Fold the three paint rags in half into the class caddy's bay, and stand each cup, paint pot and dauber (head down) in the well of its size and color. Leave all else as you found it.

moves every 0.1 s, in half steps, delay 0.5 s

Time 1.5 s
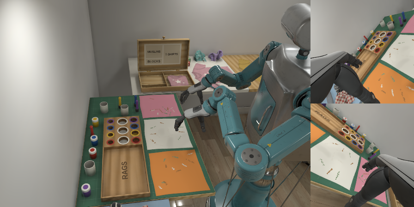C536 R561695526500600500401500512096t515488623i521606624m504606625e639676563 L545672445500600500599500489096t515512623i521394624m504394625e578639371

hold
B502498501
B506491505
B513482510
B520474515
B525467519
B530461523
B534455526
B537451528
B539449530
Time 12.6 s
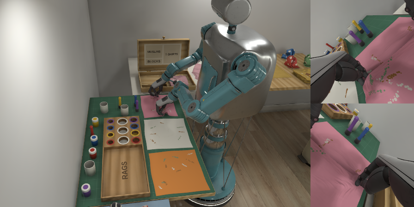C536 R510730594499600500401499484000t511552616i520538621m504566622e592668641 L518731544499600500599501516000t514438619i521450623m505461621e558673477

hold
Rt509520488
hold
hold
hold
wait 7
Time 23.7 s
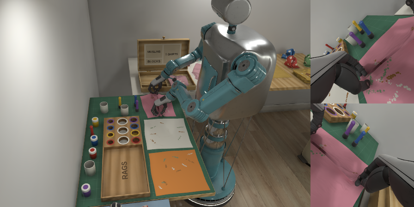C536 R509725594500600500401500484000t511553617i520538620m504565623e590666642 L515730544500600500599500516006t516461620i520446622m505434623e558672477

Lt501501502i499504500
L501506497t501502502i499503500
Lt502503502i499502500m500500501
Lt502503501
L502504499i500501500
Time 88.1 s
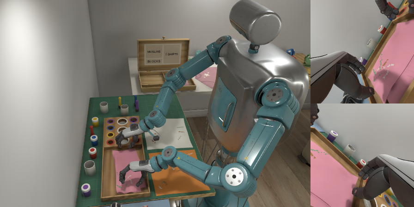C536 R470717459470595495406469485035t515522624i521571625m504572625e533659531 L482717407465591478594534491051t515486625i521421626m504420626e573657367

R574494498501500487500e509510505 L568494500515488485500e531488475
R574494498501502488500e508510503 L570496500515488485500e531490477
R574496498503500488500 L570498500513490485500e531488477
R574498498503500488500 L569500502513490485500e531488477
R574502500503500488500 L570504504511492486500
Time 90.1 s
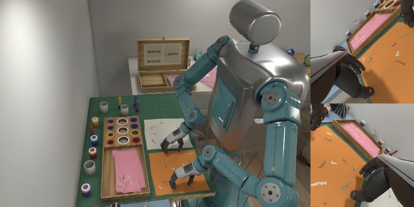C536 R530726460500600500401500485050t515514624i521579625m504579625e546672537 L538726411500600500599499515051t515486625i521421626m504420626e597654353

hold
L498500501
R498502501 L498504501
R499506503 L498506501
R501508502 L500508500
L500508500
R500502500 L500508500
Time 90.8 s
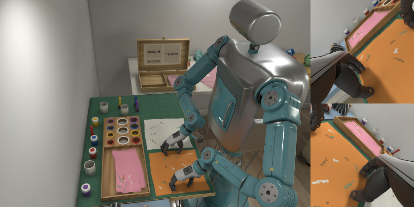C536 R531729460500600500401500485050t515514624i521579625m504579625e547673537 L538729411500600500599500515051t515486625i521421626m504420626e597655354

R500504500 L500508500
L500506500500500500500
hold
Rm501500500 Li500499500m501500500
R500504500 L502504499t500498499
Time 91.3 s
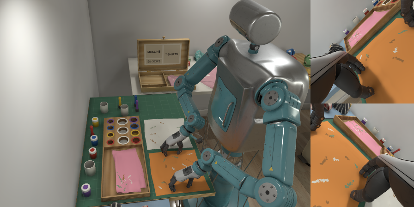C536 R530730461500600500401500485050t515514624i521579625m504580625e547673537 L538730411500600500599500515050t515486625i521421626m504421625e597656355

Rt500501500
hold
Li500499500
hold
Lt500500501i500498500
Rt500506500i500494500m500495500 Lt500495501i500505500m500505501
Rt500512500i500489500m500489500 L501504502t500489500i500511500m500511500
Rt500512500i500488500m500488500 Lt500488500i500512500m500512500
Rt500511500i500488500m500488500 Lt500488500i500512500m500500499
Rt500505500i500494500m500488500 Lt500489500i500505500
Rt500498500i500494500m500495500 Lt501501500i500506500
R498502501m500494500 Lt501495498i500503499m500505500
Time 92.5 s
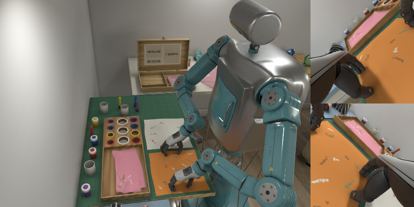C536 R530730461500600500401500485050t515514624i521578625m504579625e547673537 L538730411499600500599501515049t515485624i521421625m504421625e597656355

Rt501508498i500496499m500498499 Lt502485495i499510497m500510499
R500504500t501519496i500491497m500496498 L499504498t503475492i499514495m500513498
Rt502528492i499485494m500493496 Lt503476492i499513495m500511497
Rt502525492i499486494m500493497 Li500509497m500508498
R500500500i499489496m500494498 L500500500t499514505i501492503m500498502
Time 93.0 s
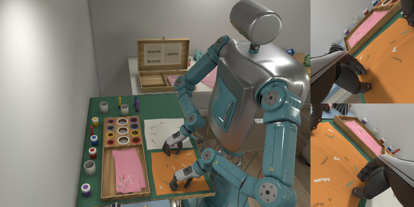C536 R531730461500600500401500485028t515522625i521564626m504565626e547673537 L538730412500600500599500515030t514474625i521436626m504423625e597656355

Lt499512505i501493503m500500503
Rt502513495i500489496m500496500 Lm500501502
Rt502515495i500488496m500496500 Lm500502502
Rt502515494i500487495m500495499 Lt500492498i500504499m500501499
Rt502516494i499486495 Lt502483495i499510497m500503498
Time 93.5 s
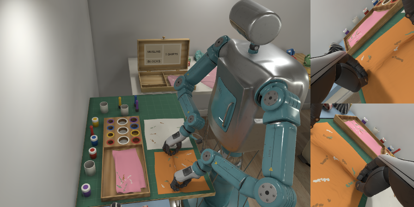C536 R530730461500600500401500485001t516539621i520554622m504558622e548673537 L538730411500600500599500515000t516456619i520446622m504437623e597656355

R500500500t501512495i499490496m500499499 L500502500t501487496i499506498m500501499
R500496500t500497500i500505500m500510501 L500496500t500506501i500492501m500493501
R500494500t499482502i501520501m500521502 L500492500t499524503i500479502m500485502
R500494500t499477503i501524501m500521502 L500492500t499527503i501478502m500484501
R500494500t499479502m500515501 L500494500
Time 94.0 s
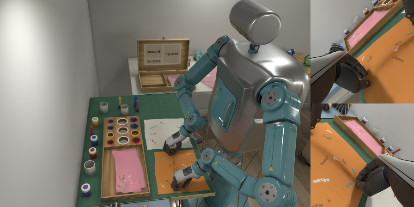C536 R530730461500600500401500485000t516540622i521554624m504554623e547673537 L538730411500600500599500515011t515466624i521441625m504438625e597656355

R500494500t500489501 L502496499t500512501i500493500
R503494501499500503500 L504496500499500503500t500505500
R507496501499500507500 L507496501498500505500t500502500
R509498500500500509500 L509498500499500507500
R509500500500500509500 L509500500500500509500
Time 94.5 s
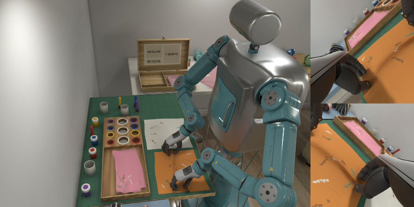C536 R530729461500600500401500485028t515527623i521569625m504571625e547673537 L538729411500600500599500515031t515474624i521429625m504427625e597656355

R507500501500500509500 L507500501498500510500
R507500501498500510500 L507500501498500510500t500499500
R509502500497500508500 L507502501500500509500
R510504502499500507500 L505502502501500506500
R507504501 L503504501499500503500
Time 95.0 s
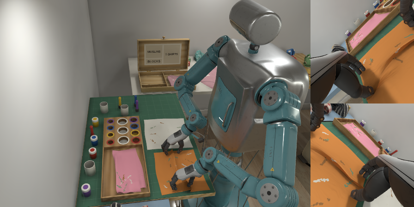C536 R531728461496600499401496485047t515516624i522578625m504578625e548674538 L539728411497600499599503515047t515485624i521422626m504422625e598656354

R504504500 L501504502
L500504500
R500502500
hold
L500502500t501501500
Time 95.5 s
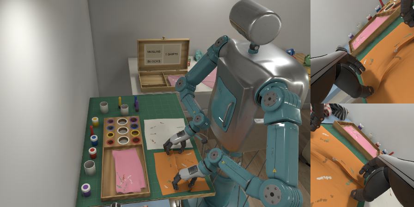C536 R533728461488599498402488485047t515516624i522578625m504578625e550675538 L540728411489599498598511515047t515484624i521422626m504422625e601657354

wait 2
L500498500
L500494500501500497500
L497496499501500488500
L496500500504500479500
L496502500504500474500
L496502500504500474500
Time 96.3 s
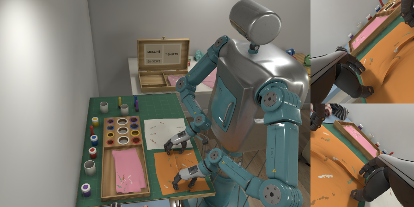C536 R534729461488599498402488485047t515516624i522578625m504578625e550675538 L541729412489599498598511515047t515484624i521422626m504422625e601657355

L498502501504500479500
L498500501503500488500
hold
hold
hold
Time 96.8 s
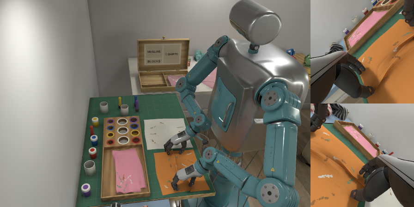C536 R534729461488599498402488485047t515516624i522578625m504578625e550675538 L541729412504600500599496515047t516484624i521422626m504422625e598656354

R500502500 L500502500
R500504500 L502506499499500498500
R500506500 L502508499
L502508499
hold
R500502500 L502506499
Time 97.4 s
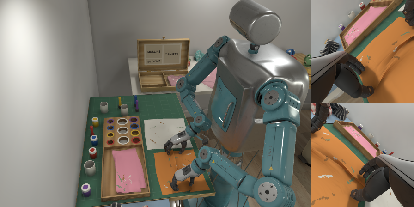C536 R534729461488599498402488485047t515516624i522578625m504578625e550675538 L541729412512599502598488515047t516484624i521422626m504422625e595655354

R498502501 L502504499
R496502500 L499504498
R494502501 L495504498
R491502500 L493504499
R488502499 L490504498
R486502498t500503500 L488504497i501497500
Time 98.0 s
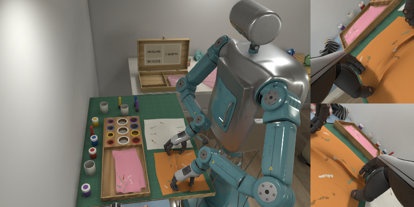C536 R534729461488599498402488485047t515516624i522578625m504578625e550675538 L540729412512599502598488515047t516484624i521423625m504423625e595655354

R486502498 L488504497i501495501m500498501
R486502498 L488504497i501494501m500497501
R484502498t501505499 L488504497i500493501
R484500498 L486506498i500492501m500496501
R484500498t501506499 L486506498
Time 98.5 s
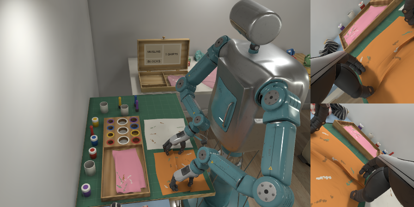C536 R532729461488599498402488485049t515513625i522578625m504578625e550675538 L539729412512599502598488515045t516484624i521426625m504424625e595655355

R488502499t500502500 L488504497i500491500
R490502498t500499500 L489504496i500490500m500495501
R491500500 L489504496i500490500
R493502499t499498500 L490504498i500491501m500495501
R496502500 Lm500495501
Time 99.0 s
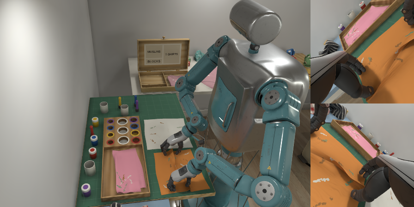C536 R529729460488599498402488485046t515517624i522578625m504578625e549675537 L536729411512599502598488515044t516485624i521426625m504424625e593655355

R497502499
Rt500500501 L497506497
Rt500500501
Li501493500
hold
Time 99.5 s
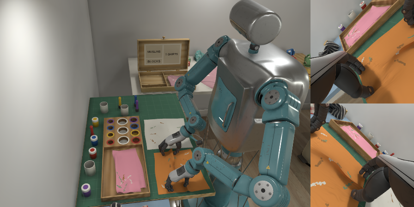C536 R527729460488599498402488485047t515516624i522578625m504578625e548674537 L534729411512599502598488515047t516485624i521422625m504422625e592655356

R500502500 L497504497
R500498500 L497498497m499497501
R500496500 L499494498499500503500
R504494500 L508492499499500507500i500498500
R510494502 L520492500498500514500i500505500m500502500
R519496503 L529496502496498521500i499506500m501503499
R521500504 L536500506497500523500
R519502503 L536504506497500523500i500503500
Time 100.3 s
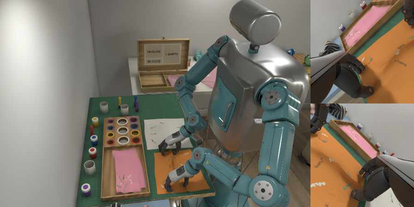C536 R526729460488599498402488485047t515516625i522578625m504578625e548674537 L534729411512599502598488515051t516485624i522417625m504420626e592655355

R514504502 L528506505496500521500
R509506500 L517510503i500501500
R504506500 L507510501500500504500
R502504499 L503508501
R500502500
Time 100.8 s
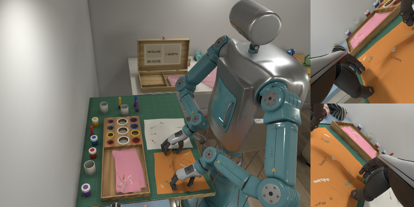C536 R530728461488599498402488485047t515516625i522578625m504578625e549675538 L540727411496600499599504515048t516485624i521421625m504422625e599656354

hold
hold
R500502500
R500504500 L500506500
R500506500t500500499 Lt500500501
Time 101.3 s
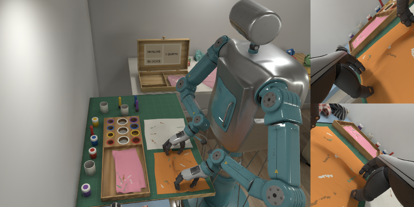C536 R532729461488599498402488485047t515516625i522578625m504578625e551676538 L543729412488599498598512515047t515484624i521422625m504422625e604658355

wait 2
Rt501499500
Lt501501500
R498504501 L497506499
Rt501499501
R496506500 L495504498
R494506501 L492504497
R494504501 L490504498
R494504501t502501500 L490504498t501499499
R494506501 L490504498t501497499
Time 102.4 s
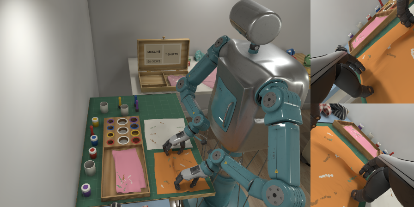C536 R532729461488599498402488485047t515516624i522578625m504578625e551676538 L543729412488599498598512515047t514484625i521422625m504422625e603658355

R494506501 L489504496
R494504501t502504500 L489504496t502494500
R493504499t502505500 L489504496t502494500
R491506500t502506500 L488504497t502492500
R491504500t502507500 L488504497
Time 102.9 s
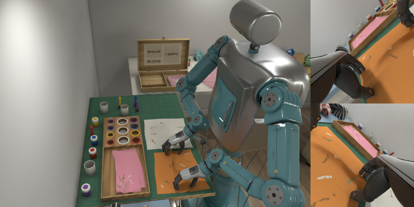C536 R531729461488599498402488485050t515513624i522578625m504578625e550675538 L541729412489599498598511515051t514489624i521422625m504422625e603658355

R491504500t502508500 L488504497t502491500
R493504499t501508500 L488502497t501490500
R493504499 L488502497t501490500
R491504500t501508500 L488504499
L490504498
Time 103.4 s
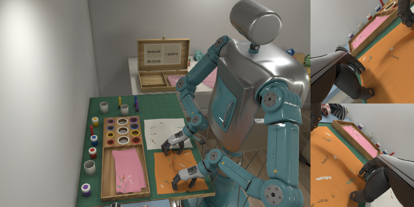C536 R530729460489599498402489485051t515511624i522578625m504578625e550675538 L540729411489599498598511515051t515488624i521422625m504422625e602658355

R492504501 L489504496
R491504500 L489504496t501497499
R491504500t500505499 L489504496
R491504500 L489504496
R491504500 L488504499t500497500
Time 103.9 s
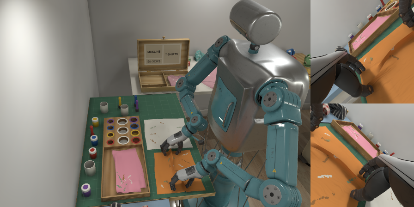C536 R529729460489599498402488485047t516516625i522578625m504578625e550675538 L537729411489599498598512515045t515482625i521422625m504422625e601658355

Rt500503499 L488504499
R493504499 L488502497
R491504500t499501499 L488504497
R491504500t499501500 L489504496
R492504501 L489504496
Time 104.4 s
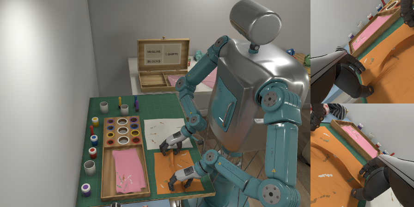C536 R528729460488599498402488485045t516518624i522578625m504578625e549675538 L536729411489599498598511515046t516483624i521422625m504422625e600658356

R492504501 L488504497
R492504501 L488502497
R492504501t499503500 L490502498
R494504501 Lt501495500
hold
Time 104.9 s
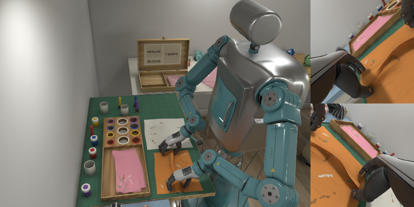C536 R527729460488599498402488485046t516516624i522578625m504578625e549675537 L534729410489599498598511515048t515485624i521422625m504422625e599658356

Rt499505500 L497502499
Lt501498500
hold
hold
R496506502502500499500t499506500 L497504499500500496500t500499499
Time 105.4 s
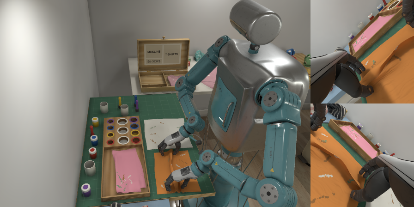C536 R526729460489599498402488485048t515514624i522578625m504578625e549674537 L532729410488599498598512515045t515482624i521422625m504422625e599658356

R496504502503500497500 L498504501501500488500
R496504502502500495500 L498504501502500484500t500500499
R496506502502500495500 L498504501502500484500
R499504503500500496500 L498504501503500488500t500502500
R499504503501500497500 L498504501501500493500t500502501
Lt500502501
Rt499502499
Rt499501499
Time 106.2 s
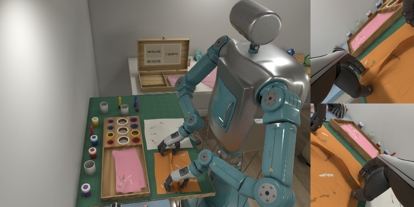C536 R526729460491600499402491485046t515517625i522578625m504578625e549674537 L532730410495600499599505515044t515482624i521422625m504422625e597658356

hold
R498502501500500500500
Rt499500500 Lm499500501
Rt499503500i500497500m500497500 L502504499t500496500i500503500m500503500
R500502500t500508500i500491500m500491500 L504504500t500491500i500509500m500508500
Rt500511500i500489500m500488500 L507504501t500488500i500512500m500512500
R503504501500500500500t500508500i500489500m500488500 L510504502t500488500i500512500m500512500
R503504501t500497500i500490500m500490500 L512506501t500495500i500507500m500505500
R503504501t501511498i499495499m500498499 L511506500t501484495i500513496m500505498
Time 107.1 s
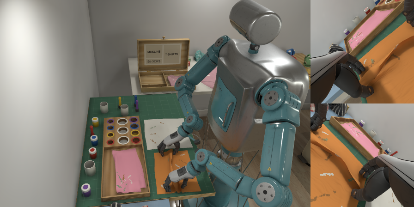C536 R526730460495600500401495485045t515518624i522578625m504578625e548674537 L532730410501600500599499516047t515484624i521423625m504422625e595658356

R503504501500500500500t500502500i500499500m500498500 L513506501t503470488i499524492m500510496
R504504500t500508500i500498500m500498500 L513506501t504463482i499529488m500513495
R503504501500500500500t500509498i500495499m500497499 L509502500t504474486i499519492
Rt502525492i499483495m501491497 L507504501t503477488i499519492m501508497
R503506501t504538483i498475489m501486494 L507504501t503479489m501506498
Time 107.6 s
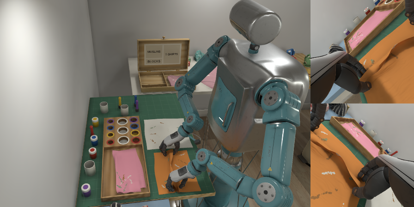C536 R526730460495600499401495485026t515523624i522565625m504564625e549674537 L533730410500600500599500516023t515471625i521431626m504435625e596658356

R502504499500500500500 L507504501t503483492i502517494m501505499
R504502500t503524488m500490496 L508504499t503487495i504514496m500503500
Rt502521491i497484493m500491497 Lt502492498i503511497m500502500
Rt501517493i497486494 Lt500496499i500508498m500501500
Rt500512496i497488496m501494499 Lt499499501i499506499m500500501
